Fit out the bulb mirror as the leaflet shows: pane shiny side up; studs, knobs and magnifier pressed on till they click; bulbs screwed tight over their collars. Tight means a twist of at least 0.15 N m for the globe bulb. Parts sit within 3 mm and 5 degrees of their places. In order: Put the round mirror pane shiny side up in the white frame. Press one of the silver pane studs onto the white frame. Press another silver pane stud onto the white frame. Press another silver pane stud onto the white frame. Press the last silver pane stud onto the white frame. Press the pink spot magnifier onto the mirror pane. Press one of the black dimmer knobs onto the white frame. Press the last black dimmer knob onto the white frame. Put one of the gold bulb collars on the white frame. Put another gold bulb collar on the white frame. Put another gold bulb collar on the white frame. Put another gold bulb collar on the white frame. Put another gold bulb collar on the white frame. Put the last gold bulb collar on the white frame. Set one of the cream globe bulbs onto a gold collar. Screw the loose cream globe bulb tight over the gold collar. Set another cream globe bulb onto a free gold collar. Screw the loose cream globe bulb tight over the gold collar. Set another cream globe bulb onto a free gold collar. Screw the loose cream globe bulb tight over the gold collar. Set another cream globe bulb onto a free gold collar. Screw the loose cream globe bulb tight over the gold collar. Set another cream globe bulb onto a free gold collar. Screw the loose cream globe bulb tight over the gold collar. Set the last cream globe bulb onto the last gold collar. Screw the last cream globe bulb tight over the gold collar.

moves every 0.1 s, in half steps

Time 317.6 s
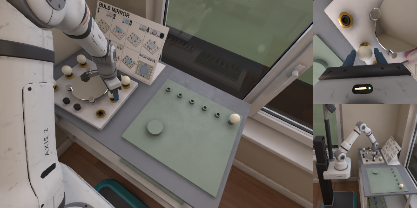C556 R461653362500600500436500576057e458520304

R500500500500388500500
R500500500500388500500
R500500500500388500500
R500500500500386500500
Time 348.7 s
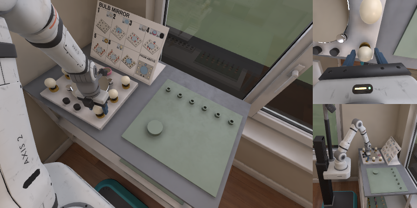C556 R449653340500600500597500477055e452512295

R500500500500470500460
R500500500500492500460
R500500500500498500460
R500500500500500500490
R500500500500500500490
R500500500500500500490
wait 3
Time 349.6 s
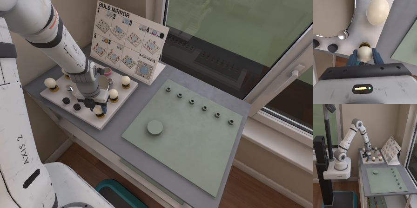C556 R449653340500600500599500484044e452512295

R500500500501546502500
R500500500501594502500
R500500500500612500500
R500500500500612500500
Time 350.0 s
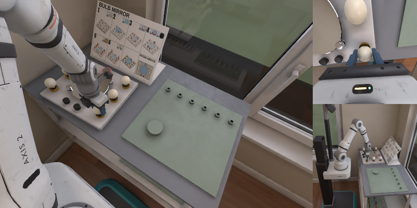C556 R449653340500600500583500444044e452512295

R500500500501612502500
R500500500501614502500
R500500500501614502500
R500500500501614502500
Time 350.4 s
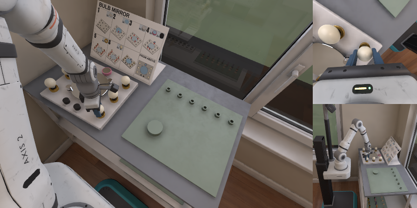C556 R449653340500600500515499401044e452512295

R498500501501612502500
R498500501501612502500
R498500501500614500500
R498500501500614500500
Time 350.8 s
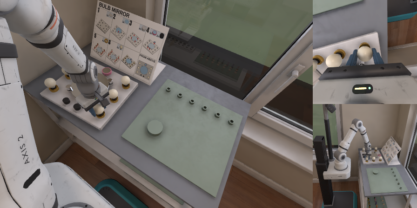C556 R449653340500600499429499429044e452512295

R500500503500612500500
R500500503501612502500
R500502503503614500500
R501502502500614500500
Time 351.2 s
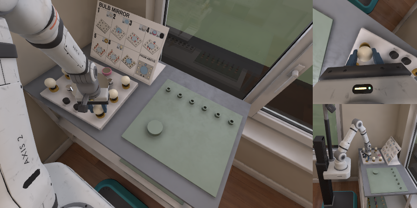C556 R449653340500600500400500505044e452512295

R501502502500614500500
R501502502500614500500
R501502502500612500500
R501502502500612500500
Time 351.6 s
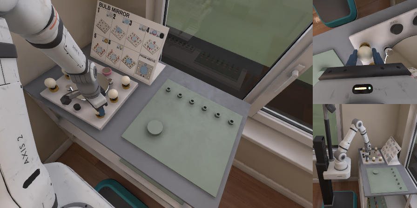C556 R449653340500600499436500577044e452512295

R501502502500614500500
R501502502500614500500
R501502502501612502500
R501502502501612502500
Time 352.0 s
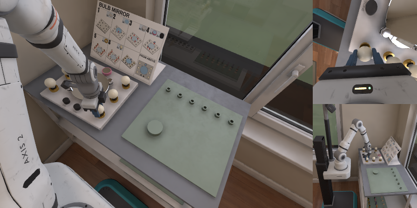C556 R449654340500600499504501600044e452512295

R501502502500614500500
R501502502500614500500
R501502502502614499500
R501502502502610499500
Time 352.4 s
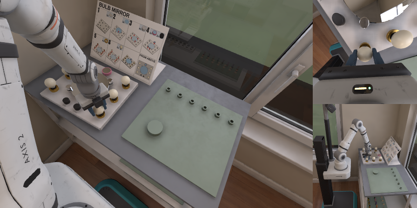C556 R449654340500600500582500558044e452513296

R500502500500572500500
hold
R502500499
hold
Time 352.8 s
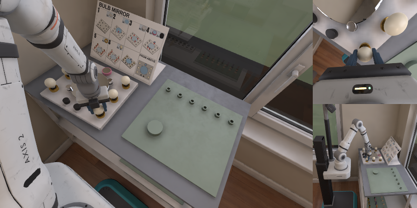C556 R449654340500600500595500530043e452513296

R502500499500502500514
hold
hold
hold
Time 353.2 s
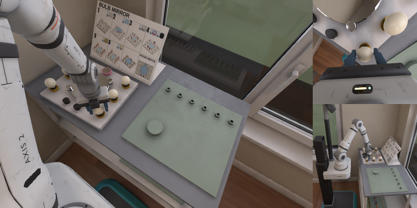C556 R449654340500600500596500529057e452513296

hold
hold
R500496500
R500474500
R499448498500500500536
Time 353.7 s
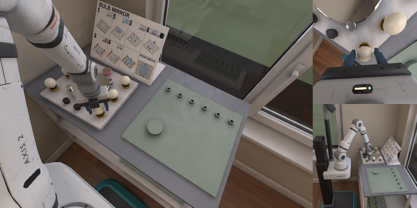C556 R449652340500600500596500529057e452511294

R498424494
R495410491
R492406483
R488408476
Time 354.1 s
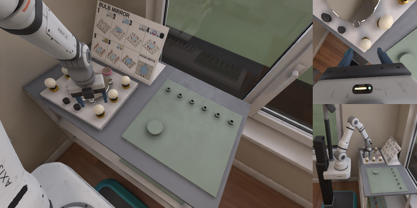C556 R448636339500600500596500529076e452502279

R485418471
R483430470
R486448476
R491464482
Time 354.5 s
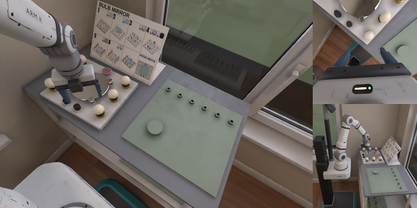C556 R445620333500600500596500529093e453496264

R495482491
R498494497
hold
hold
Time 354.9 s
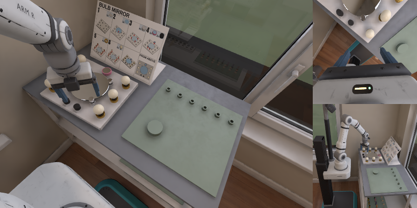C556 R444616331500600500596500529093e453496262

hold
hold
hold
hold
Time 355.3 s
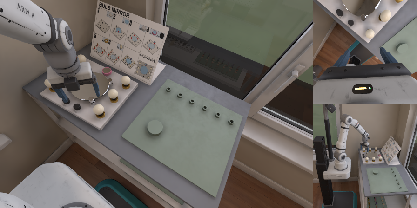C556 R444616331500600500596500529093e453496262

hold
